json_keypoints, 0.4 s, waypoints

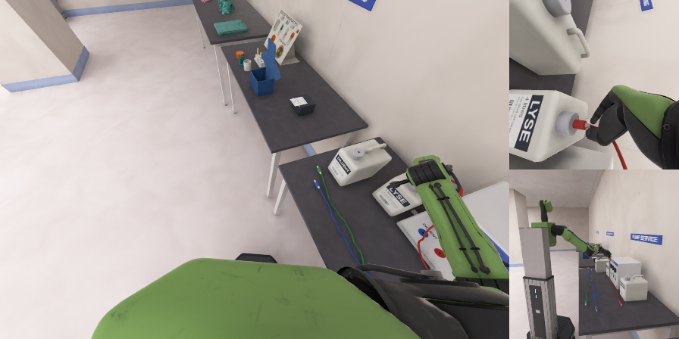R 465 -604 243, -14 -73 -67, 98 -21 3, 3, tips 15 34 124, 16 59 125, 6 45 70, -10 40 63. Base. Head 4 58. Camera 119 5 783, 53 4 -85, 7 -100 0
{"arm": {"points": [481.0, -516.1, 323.6, 453.1, -601.5, 243.2, 476.0, -606.3, 243.8], "thumb": [15.4, 33.5, 123.8], "index": [15.9, 59.2, 124.6], "middle": [6.4, 44.7, 70.1], "ring": [-9.9, 40.1, 63.4]}, "base": [0.0, 0.0, 0.000], "head": [0.071, 1.011]}

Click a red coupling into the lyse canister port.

{"arm": {"points": [481.1, -515.6, 324.3, 450.2, -600.3, 243.7, 479.2, -606.5, 244.5], "thumb": [15.4, 29.2, 124.4], "index": [15.3, 64.6, 125.0], "middle": [6.5, 43.9, 73.5], "ring": [-10.0, 39.9, 65.3]}}
